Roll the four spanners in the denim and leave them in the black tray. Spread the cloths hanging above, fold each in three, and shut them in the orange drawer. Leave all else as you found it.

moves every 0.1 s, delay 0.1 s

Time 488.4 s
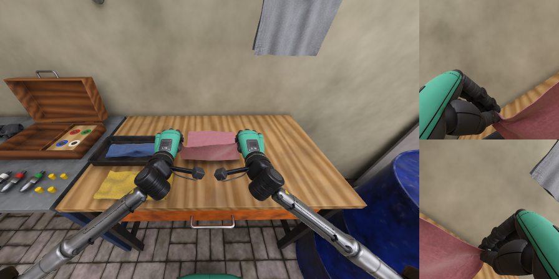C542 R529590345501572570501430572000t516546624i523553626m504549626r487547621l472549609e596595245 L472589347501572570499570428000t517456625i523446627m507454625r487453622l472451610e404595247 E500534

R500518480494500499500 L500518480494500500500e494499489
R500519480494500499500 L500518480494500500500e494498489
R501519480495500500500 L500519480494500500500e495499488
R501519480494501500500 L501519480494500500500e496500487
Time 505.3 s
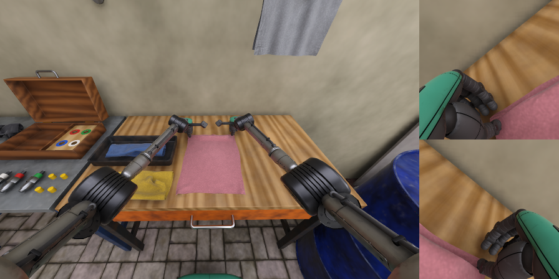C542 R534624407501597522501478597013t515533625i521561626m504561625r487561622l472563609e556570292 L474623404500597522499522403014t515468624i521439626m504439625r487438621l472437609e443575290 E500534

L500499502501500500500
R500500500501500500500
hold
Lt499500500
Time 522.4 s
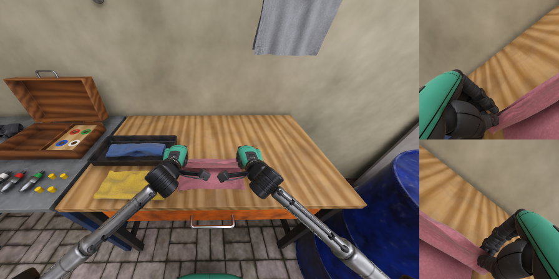C542 R532610340501591541501459591000t517538625i522551626m508549626r487547622l472549609e592598242 L475609342500591541499541409000t514459625i520446627m501450626r487453622l472451610e412599247 E500534

hold
hold
R501502498 L499501498
R500504497501500500500 L499503496501500500500
R500506495503500500500 L500506494503500500500
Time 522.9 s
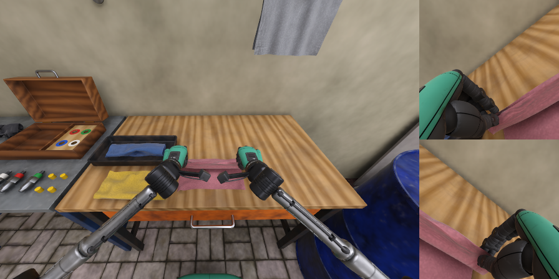C542 R532611340501591541501459591000t517538625i522551626m508549626r487547622l472549609e592598242 L475609341500591541499541409000t514459625i520446627m501450626r487453622l472451610e411599247 E500534

R500506493503500500500 L500508493503500499500
R500508491504500500500 L500508491504500499500
R500508490504500500500 L499508490504500500500
R500509489504499500500 L499509490504500500500
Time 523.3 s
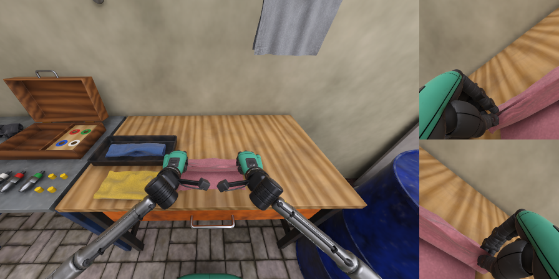C542 R532614337501589545501455589000t517538625i522551626m508549626r487547622l472549609e593598238 L475612338501589545499545411000t514459625i520446627m501450626r487453622l472451610e410600243 E500534

R500509490504499500500 L500508490504500500500
R500509490504500500500 L500508489504500500500
R500508489504500500500 L500507489504501500500e493498488
R499507488503500500500 L500508489504500500500e493497489
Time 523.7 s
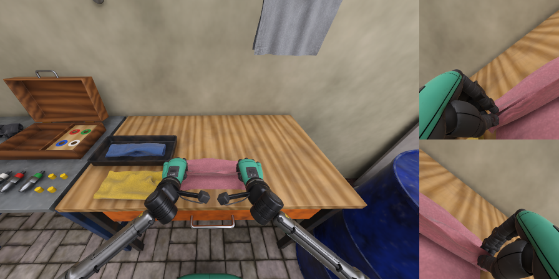C542 R532617333501586550501450586000t517538625i522551626m508549626r487547622l472549609e594598231 L475616334501587550499550413000t514459625i520446626m501450626r487453622l472451610e408600237 E500534

R499507488503500500500 L499507489503500500500e496498488
R499507489503500500500 L499507489503500500500e497499487
R499507489503500500500 L499506488503500500500
R500506489502500500500 L499506489502500500500
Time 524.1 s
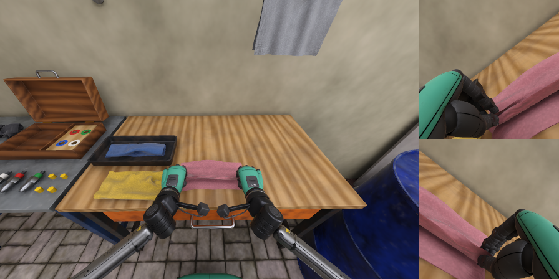C542 R531620328501584554501446584000t517538625i522551626m508549626r487547622l472549609e595598226 L475619330501584554499554416000t514459625i520446626m501450626r487453622l472451610e406599232 E500534

R500504490502500500500 L500505490502500500500
R500503492502500500500e503497494 L500503492502500500500
R500503494 L500503494
R500502497501500500500 L499501497
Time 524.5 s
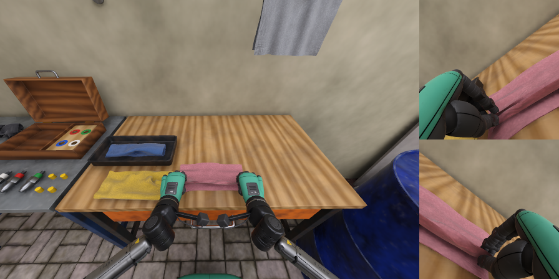C542 R531622325501582557501443582000t517538625i522551626m508549626r487547622l472549609e595598222 L475621326501582557499557418000t514459625i520446626m501450626r487453622l472451610e405599228 E500534

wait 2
L500500500
hold
R500499498 L500499498
R500499496 L500499496
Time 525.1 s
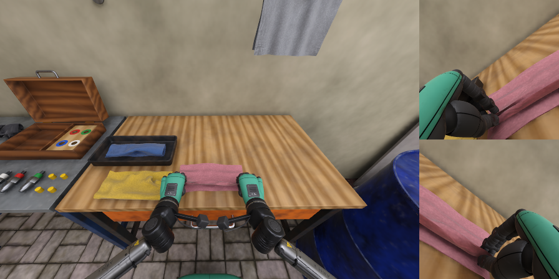C542 R531622324501582557501443582000t517538625i522551626m508549626r487547622l472549609e596597221 L475621326501582557499557418000t514459625i520446626m501450626r487453622l472451610e405599227 E500534

R500499494 L500499494
R500499494m497488494 L500499494i499522490
R500499496t502526488i498488494m497492495r500503500l500503500 Lt504473488i499516493m503507496r500497500l500497500
R500498499t500513496i499497498m497498498r500506500l499505500 L500498499t502487495i500509497m502503498r500496500l500496500
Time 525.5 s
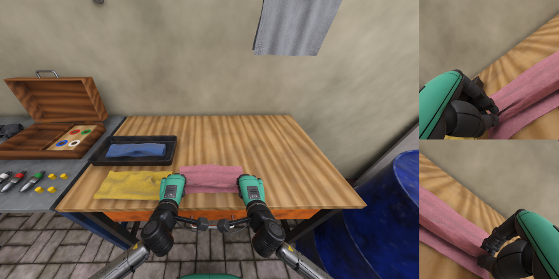C542 R531622322501582557501443582000t517538625i522551626m508549626r487547622l472549609e596597220 L475621324501582557499557418000t514459625i520446627m501450626r487453622l472451610e404598225 E500534

R500497500t499497499i499511501m497510499r500516502l500512500 L500497500t501504499i501495500m502494499r500493500l499487501
R500497499t499500500i500503500m499505499r500506500l500505500 L499497499t500500499i502502499m502498499r500496500l500496500
R500497498t498493500i500507499m499510499r500507499l500506500 L500497498t499505499i501495499m502493499r500492500l500494499
R500498496t499496500i500502499m499504500r500501499l501503500 L500498496t499503500i500498499m501497500r500496500l501499499
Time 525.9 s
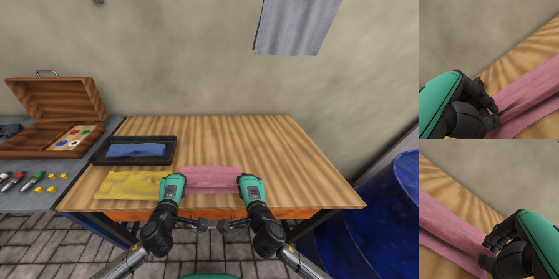C542 R531621322501582557501443582004t516538624i521558626m504556625r487559623l472558609e596597219 L475620323501582557499557418001t515461624i521445626m504446625r487447622l472442610e404598225 E500534

R500498495t500492500i500507500m500507500r500507500l501507500 L500498495t500508500i500492499m500493500r500492500l500494500
R500497494t500497500i500503500m500502500r500503500l501504500 L500497494t500504500i500497500m499497500r500497500l500497500
R500495494t500493500i500507500m500507500r500507500l500508500 L500496494t500507500i500493500m499493500r500492500l500492500
R500494495t500497500i500502500m500503500r500503500l500504500 L500494495t500503500i500497500m500497500r500496500l500496500
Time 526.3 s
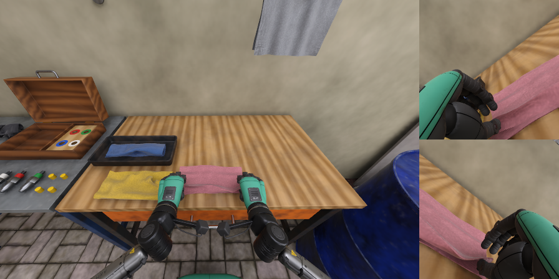C542 R531620320501582557501443582017t515531624i521563625m504563625r487563622l473564609e597596218 L475619322501582557499557418013t515467624i521439625m504439625r487439622l472438609e404598224 E500534

R500492496t500493500i500507500m500507500r500507500l500508500 L500491496t500507500i500493500m500493500r500492500l500492500
R500489497t500497500i500502500m500502500r500503500l500503500 L500489497t500503500i500497500m500497500r500498500l500497500
R500487498t500494500i500507500m500506500r500506500l500506500 L500487498t500507500i500493500m500493500r500493500l500493500
R500487499 L500487499t500506500i500494500m500494500r500494500l500494500
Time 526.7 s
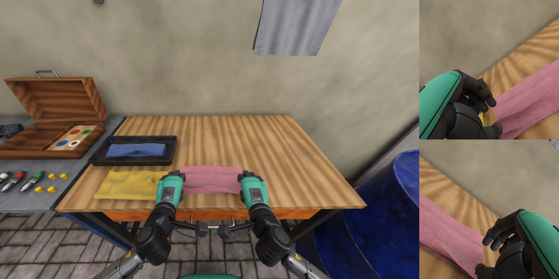C542 R531617318501582557501443582029t515525624i521569625m504569625r487570622l473572610e598595218 L475615320501582557499557418026t515473624i521433625m504433625r487432622l473430609e403597223 E500534

R500491500t500496500 L500491500
Ri500501500
hold
hold
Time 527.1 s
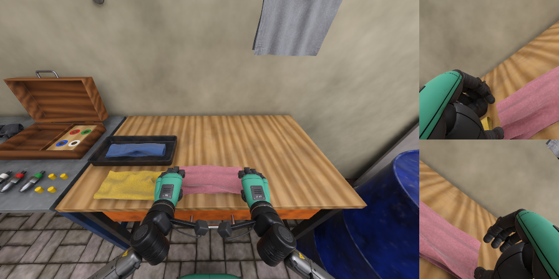C542 R531613318501582557501443582038t515520624i521573625m504573625r487573622l473576610e598595218 L475612319501582557499557418037t515479624i521427625m504427625r487426622l473424609e403597224 E500534

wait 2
R500497500e497500496 L501497500501500500500e503500496
R500489500e486499484 L501489500e514499484
R500480500501500500500e475495474 L500480500e524494473
R500474499e470490471 L500474499e529489470
R499472499e469488474 L500472499e530487472
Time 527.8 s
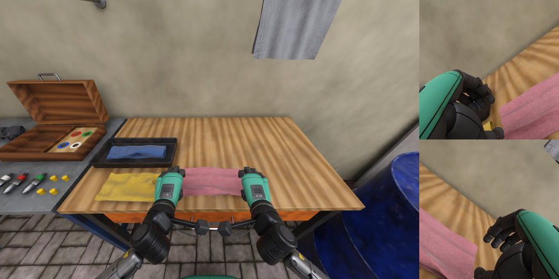C541 R531612319501582557501443582038t515520624i521574625m504573625r487573622l473576610e593598214 L475611321501582557499557418037t515479624i521427625m504427625r487426622l473424609e408600219 E500534

R499475500e471487478 L500475500e528485476
R500479501e472485480 L500479501e526484478
R499484500e471484480 L500484501e527483478
R499490500e470485480 L500490500e529484478
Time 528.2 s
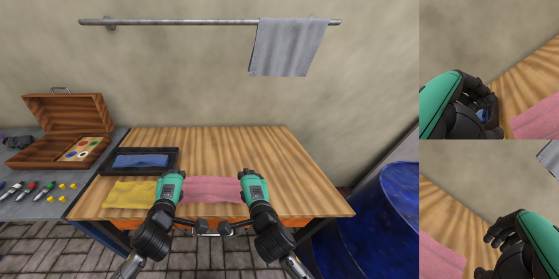C539 R531612323501582558501442582038t515520624i521573625m504573625r487573622l473576610e580604209 L475611325501582557499557418037t515479624i521427625m504427625r487426622l473424609e420605213 E500534

R500496500499500500500e476492485 L499497499e523491483
R500500500e487499492 Le512498491
Re497502498
R500499501
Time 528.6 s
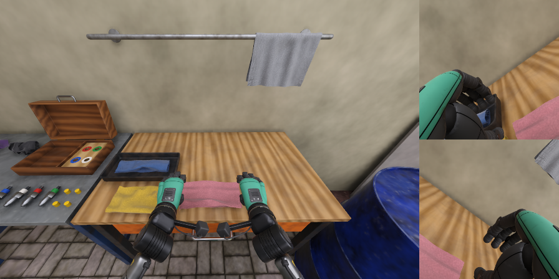C538 R531616325501582557501443582038t515520624i521573625m504573625r487573622l473576610e571605205 L475615327501582557499557418037t515479624i521427625m504427625r487426622l473424609e429606209 E500534

hold
R501497502502500500500t500497500i500503500m500503500r500503500l500503500 L501497503501500500500t500504500i500497500m500497500r500497500l500497500
R503492509505500500500 L503493509504500500500
R506488518507500501500 L504488517507500500500
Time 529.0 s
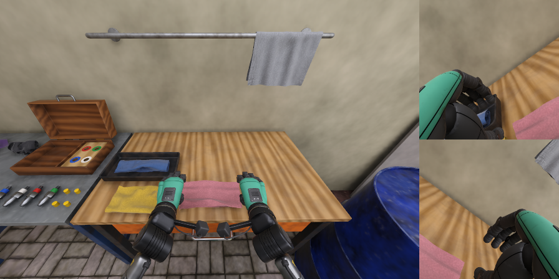C538 R531615325501582557501443582040t515520624i521574625m504574625r487574622l473576610e571605205 L475614327501582558499558418039t515480624i521426625m504426625r487425622l473423609e429607209 E500534

R509484526510500501500r500501500 L506484524510500500500e507507517
R511480529512500500500 L507481528512500500500e501507525
R511478530514500500500 L508479529514500500500e501506526
R510477529516500501500 L507478528516500500500e503504523
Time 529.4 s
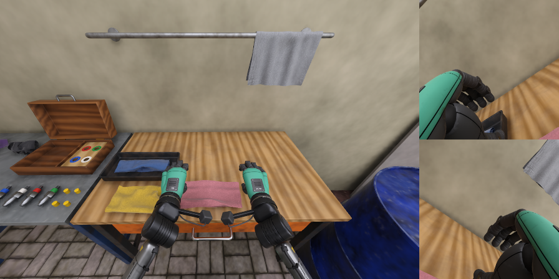C538 R535609335501573568501432573044t514517624i521576625m504576625r487576622l472578610e571607210 L477608336501574568499568426044t515483624i521424625m504424625r487423622l473421609e431609216 E500534

R509478525516500501500e490505512 L507479524516500500500e502503521
R508479521516500500500e491504511 L507481521516500500500e502502519
R507480519516500500500e483504509 L507482519516500500500e501502519
R506481518516500501500e469505506 L507483517515500500500e500501519
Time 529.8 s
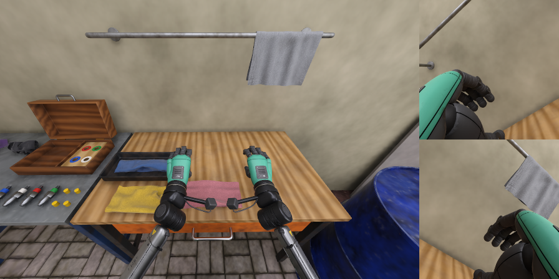C538 R539599346501556583501417556044t515517624i521576625m504576625r487577622l472578610e568609216 L480598347501556583499583444044t515483624i521424625m504424625r487423622l473421609e432610225 E500534

R504486515513500500500e469504506 L506485514514500500500
R503489513511500499500e510501515 L506486512513500500500
R505487512512500500500e541497524 L506486512513500500500
R508484513515500500500e548493529 L507485514514500500500
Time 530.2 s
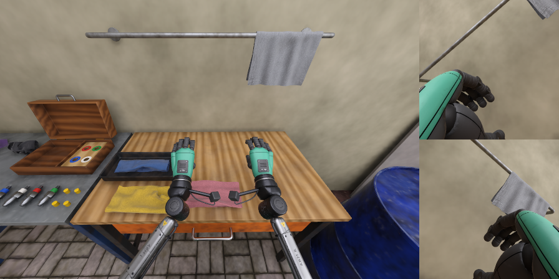C538 R541592353501539592500408539044t515517624i521576625m504576625r487577622l472578610e562611220 L483591354501538592500592462044t515483624i521424625m504424625r487423622l473421609e433611232 E500534

R508483514516500501500e539491530 L508485514515501500500
R506483513517500500500e531490530 L506485513516500500500
R504484511516500500500 L505485511516500500500
R504484510516500500500 L505484510516500499500
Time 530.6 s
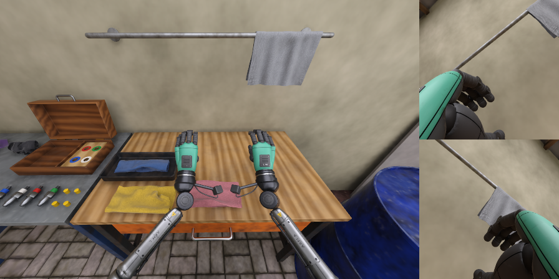C538 R544584359501517599500401517044t515517624i521576625m504576625r487577622l472578610e579607232 L486584360501518598500598482044t515483624i521424625m504424625r487423622l473421609e430609243 E500534

R504485510516500500500 L506485510516501499500
R504486510516500500500 L506486509516500500500
R504486509515500500500 L505486509516500501500
R503486509515500500500 L504486509515500500500
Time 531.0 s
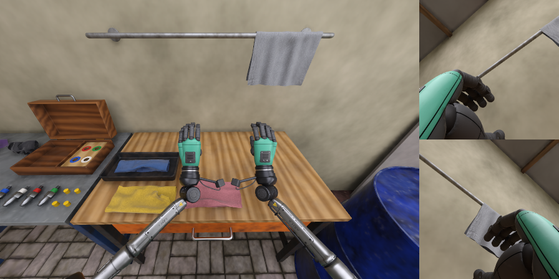C538 R545577363501493600500400493044t515517624i521576625m504576625r487577622l472578610e584604243 L488577364501494600500600506044t515483624i521424625m504424625r487423622l473421609e430606254 E500534

R503485508516500500500 L504486509515500500500
R503486508516500500500 L505486508515500500500
R503487508515500500500 L504486508516500500500
R502487508515500500500 L504487507516500500500e510485528
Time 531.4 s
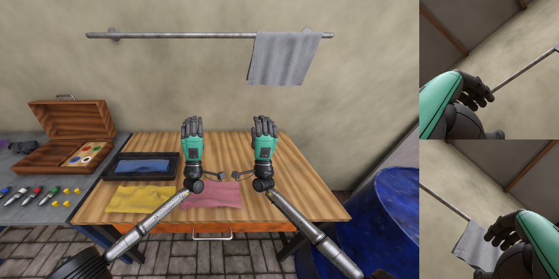C538 R547571366501471596499404471044t515517624i521576625m504576625r487577622l472578610e583601253 L490571367501472596500596528044t515483624i521424625m504424625r487423622l473421609e433602265 E500534

R502486507516500500500 L503487507516500500500e511483528
R501487506516500500500e491488528 L503487507515500500500e513482527
R501488505514499500500e494485528 L504488505514500500500e514481525
R502489505513500500500e494484526 L503489504513500500500
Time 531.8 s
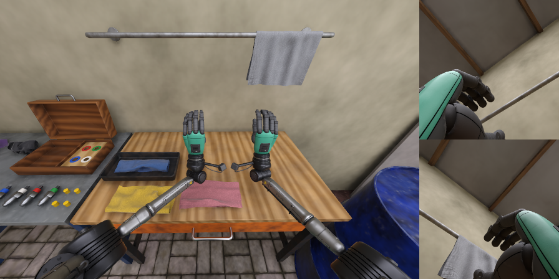C538 R547565369501450587499413450044t515517624i521576625m504576625r487577622l472578610e580597264 L492564369501450587501587550044t515483624i521424625m504424625r487423622l473421609e439595276 E500534

R502491503511500500500e493487521 L502491503511500500500
R501493502508500500500 L501493502508500500500
R500496501505500500500 L500496501505500500500
L500498500
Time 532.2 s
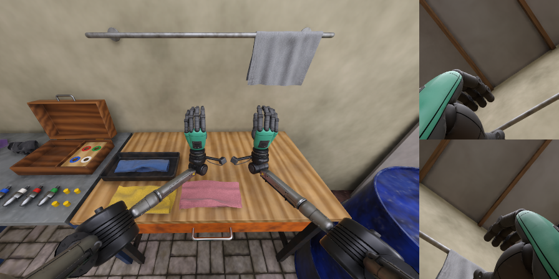C538 R548561370500437577499423437044t515517624i521576625m504576625r487577622l472578610e577592273 L493560370501437578501578563044t515483624i521424625m504424625r487423622l473421609e445589283 E500534

hold
hold
B501498500
B505492500
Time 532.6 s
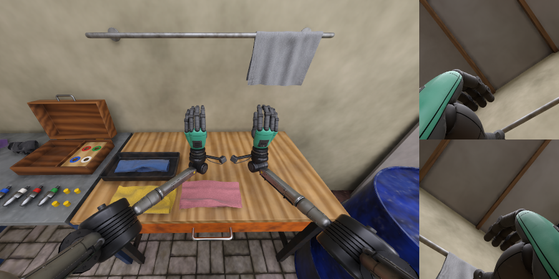C538 R548560370500435576499424435044t515517624i521576625m504576625r487577622l472578610e576592274 L493560370501435576501576565044t515483624i521424625m504424625r487423622l473421609e446588284 E500534

B511481500
B518470500
B524460500
B529452500
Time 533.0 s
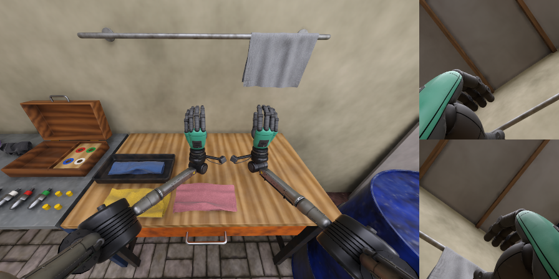C538 R548560370500435576499424435044t515517624i521576625m504576625r487577622l472578610e575592274 L493560371501435576501576565044t515483624i521424625m504424625r487423622l473421609e445588283 E500534

B532446500
B533444501
B533444501
B532446500
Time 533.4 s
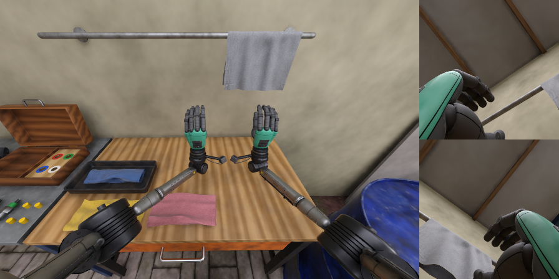C538 R548561370500435576499424435044t515517624i521576625m504576625r487577622l472578610e573592272 L493560370501436577501577564044t515483624i521424625m504424625r487423622l473421609e443588282 E500534

B530450500
B526457500
L498499499 B521465500
R497498498500500500500 B514476500
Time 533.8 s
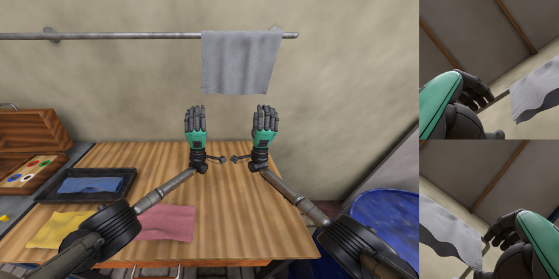C538 R548561370501435576499424435044t515517624i521576625m504576625r487577622l472578610e573591272 L493560370501436577501577564044t515483624i521424625m504424625r487423622l473421609e443588282 E500534

R496497497 B507488500
hold
hold
hold
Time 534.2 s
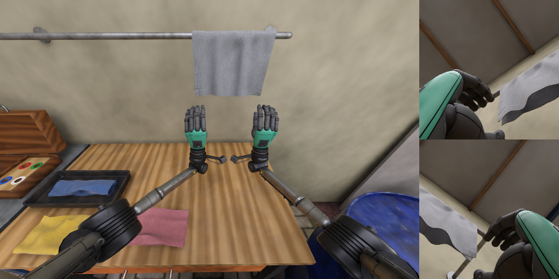C538 R548560370500435576499424435044t515517624i521576625m504576625r487577622l472578610e576592274 L493560371501436576501577564044t515483624i521424625m504424625r487423622l473421609e446588284 E500534

hold
hold
hold
hold
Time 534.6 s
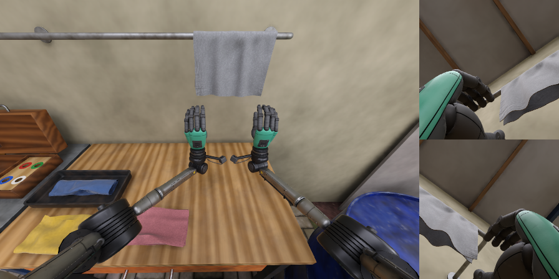C538 R548560370501435576499424435044t515517624i521576625m504576625r487577622l472578610e576592274 L493560370501436577501577564044t515483624i521424625m504424625r487423622l473421609e445588284 E500534

hold
R499497501t500503500i500497500m500497500r500496500l500498500 L499497501t500496500i500503500m500503500r500504500l500502500
R500495504t500505500i500496500m500495500r500495500l500497500e502495504 L500495503t500495500i500504500m500504500r500505500l500504500
R500492507i500495500l500497500e503492508 L500492506t500499500i499500500m500499500l500504500
